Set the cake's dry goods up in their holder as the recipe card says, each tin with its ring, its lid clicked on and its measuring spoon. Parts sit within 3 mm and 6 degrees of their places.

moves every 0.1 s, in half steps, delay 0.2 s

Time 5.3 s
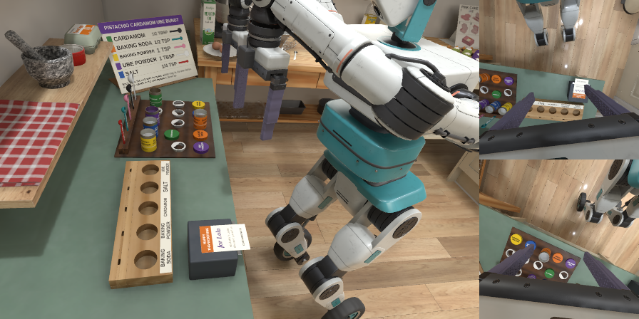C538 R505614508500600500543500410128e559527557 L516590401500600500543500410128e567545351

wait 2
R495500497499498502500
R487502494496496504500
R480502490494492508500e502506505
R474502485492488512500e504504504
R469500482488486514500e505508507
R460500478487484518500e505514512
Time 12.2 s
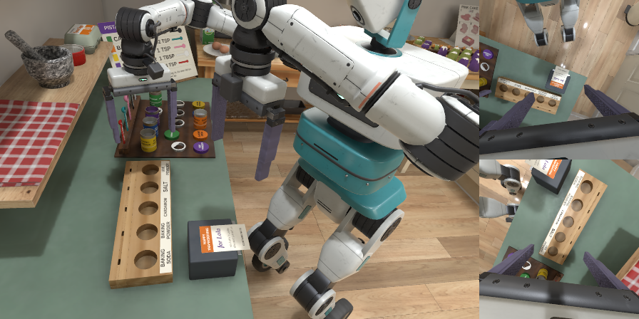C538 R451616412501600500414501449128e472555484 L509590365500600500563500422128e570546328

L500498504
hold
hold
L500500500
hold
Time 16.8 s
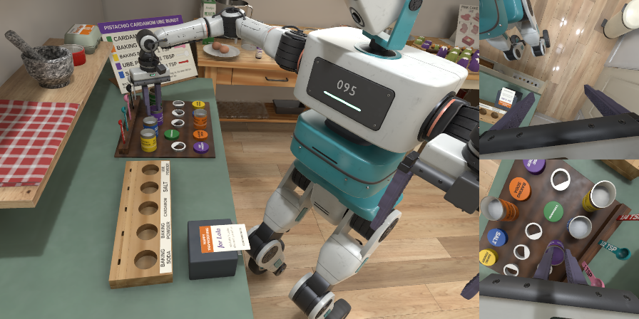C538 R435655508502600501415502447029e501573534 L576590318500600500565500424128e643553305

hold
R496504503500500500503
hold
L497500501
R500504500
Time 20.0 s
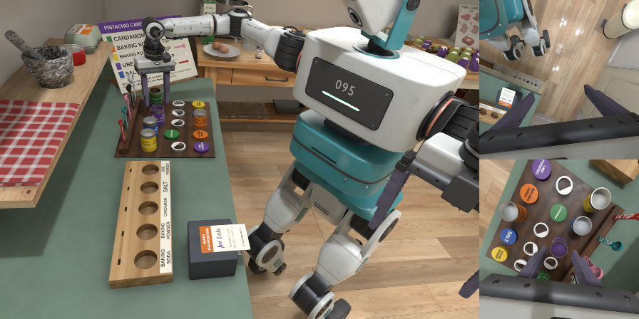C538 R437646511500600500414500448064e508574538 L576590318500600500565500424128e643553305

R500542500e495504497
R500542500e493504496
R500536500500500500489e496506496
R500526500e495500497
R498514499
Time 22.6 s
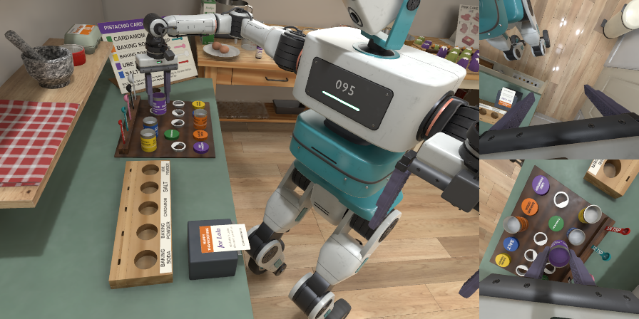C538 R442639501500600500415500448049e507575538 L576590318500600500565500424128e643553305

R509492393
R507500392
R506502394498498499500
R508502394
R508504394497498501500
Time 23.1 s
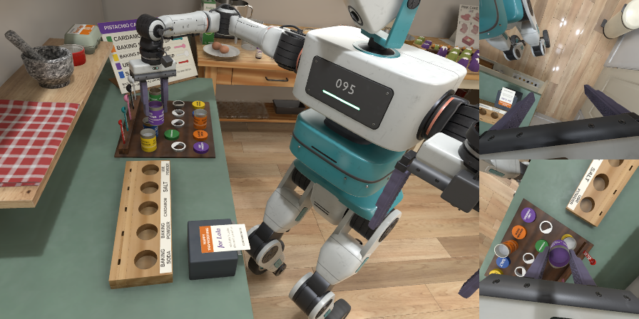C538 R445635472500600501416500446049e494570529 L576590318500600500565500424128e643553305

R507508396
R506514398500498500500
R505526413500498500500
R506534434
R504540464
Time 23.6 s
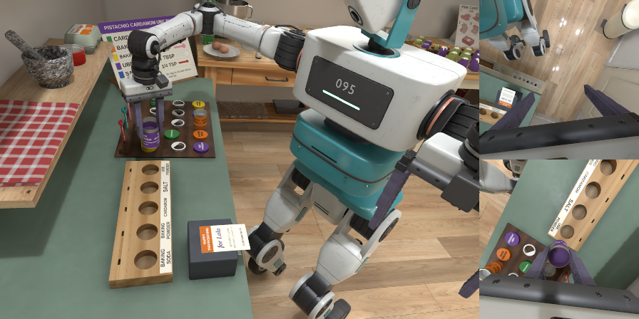C538 R447637443500600501417500445049e479567511 L576590318500600500565500424128e643553305

R501542489
R498532499
R498518499
R500508500
hold
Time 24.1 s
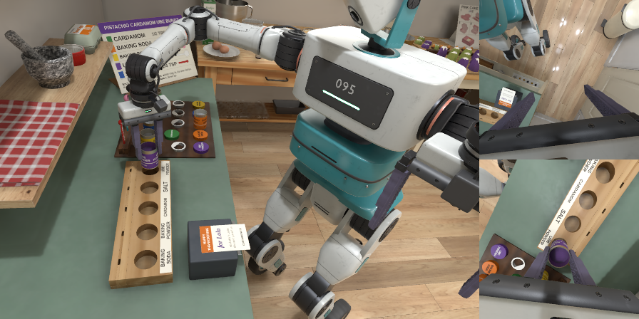C538 R448647434500600500417500445049e474568503 L576590318500600500565500424128e643553305

R499500502
hold
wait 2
R500502500
R500506500
R500510500
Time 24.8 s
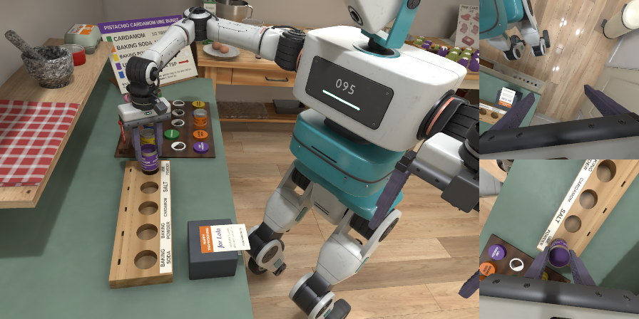C538 R448648434500600500417500444049e474569503 L576590318500600500565500424128e643553305

R500510500
R500510500
R500512500
R500512500
R500510500
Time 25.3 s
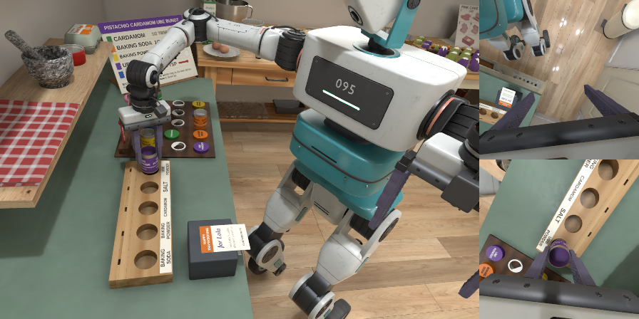C538 R448651434500600500417500445049e474569503 L576590318500600500565500424128e643553305

R500510500
R500510500
R500510500
R500510500
R500512500
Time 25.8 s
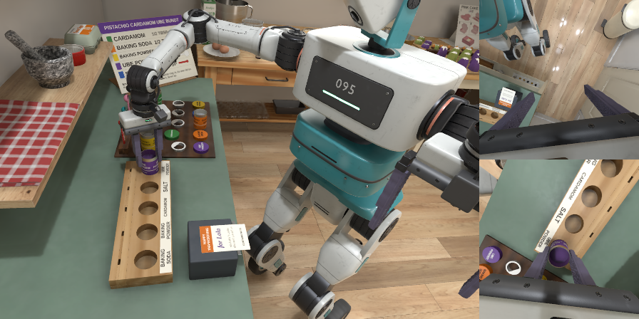C538 R448654434500600500417500444049e474570502 L576590318500600500565500424128e643553305

R500512500
R500510500
R500508500
R500508500
R500506500
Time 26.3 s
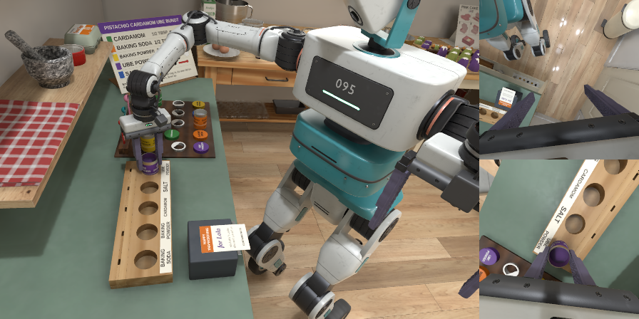C538 R448657434500600500417500444049e474571502 L576590318500600500565500424128e643553305

R500500500
hold
hold
hold
hold
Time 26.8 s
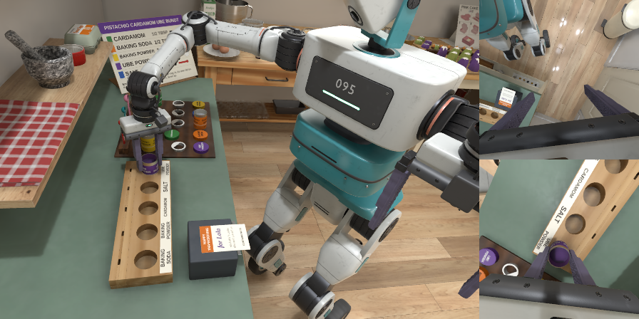C538 R448658434500600500417500444049e474572502 L576590318500600500565500424128e643553305

hold
R500500500500500500515
hold
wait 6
R500488500
R500472500
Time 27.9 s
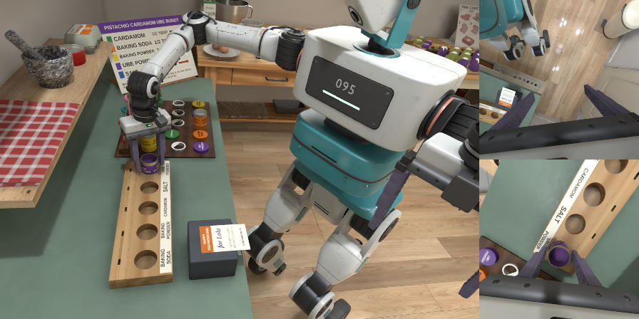C538 R448658434500600500417500444064e474572502 L576590318500600500565500424128e643553305

R499454502
R498440508
R496442531
R490454560
R484468581
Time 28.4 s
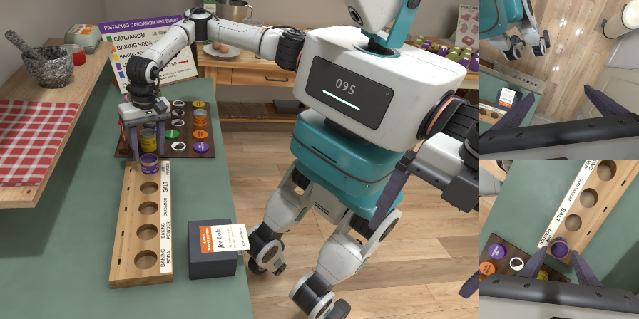C538 R447646435500600500417500444064e475569504 L576590318500600500565500424128e643553305

R483480592
R483486597
R482490598
R482494598
R482498598
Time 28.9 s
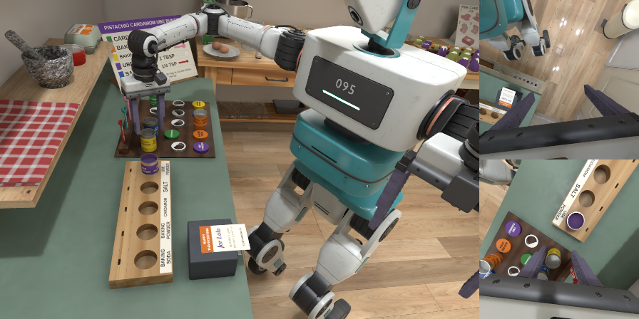C538 R443639459500600500417500444064e485569519 L576590318500600500565500424128e643553305

R482502594500500500500
R483508588
R488520568
R493528546
R495526524
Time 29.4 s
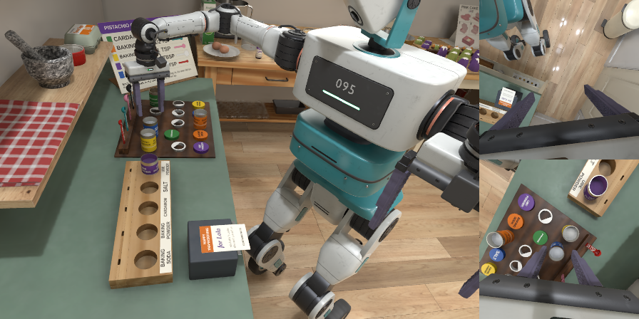C538 R438640484500600499417499444064e497570531 L576590318500600500565500424128e643553305

R498520508
R500510500500502500500
R500504500
hold
hold
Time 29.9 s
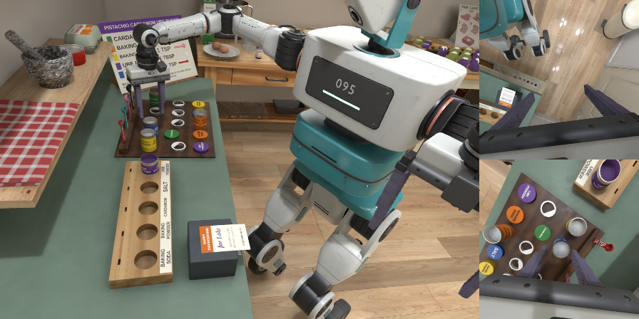C538 R437645489500600499416500445064e499570532 L576590318500600500565500424128e643553305

hold
R495512497
R491528496
R494544495
R496550498500500500489
R498538499
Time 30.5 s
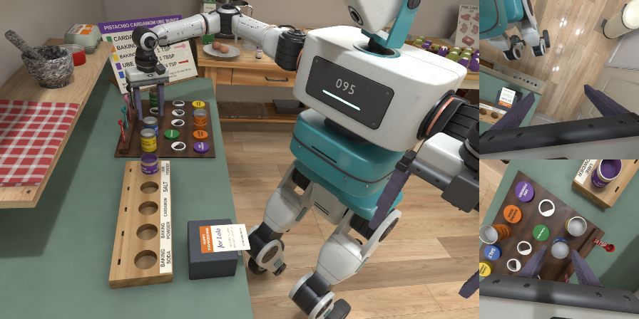C538 R436648489500600499416500445064e497570531 L576590318500600500565500424128e643553305

R500524500
hold
hold
R500500500
R500500500500500500460
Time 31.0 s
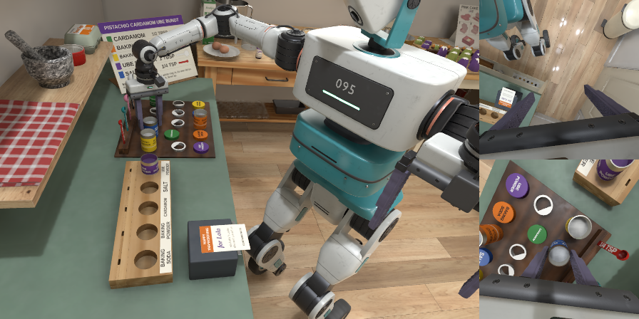C538 R436657488500600499417500445053e496571530 L576590318500600500565500424128e643553305

R500500500500500500460
R500500500500500500490
R500500500500500500490
R500500500500500500490
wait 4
R500486500
R500466500
R500436496
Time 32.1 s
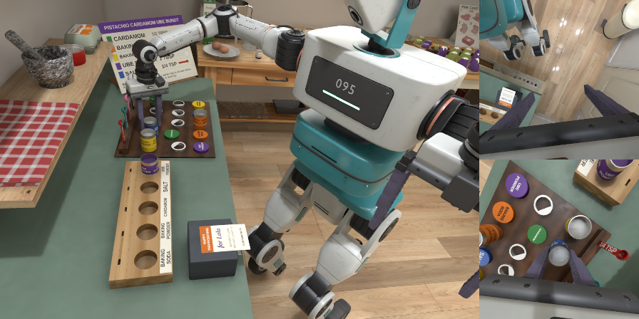C538 R436657488500600499417500445049e496571530 L576590318500600500565500424128e643553305

R503414486
R505414467500498500500
R511430447
R515454420501498498500
R520476403501496498500
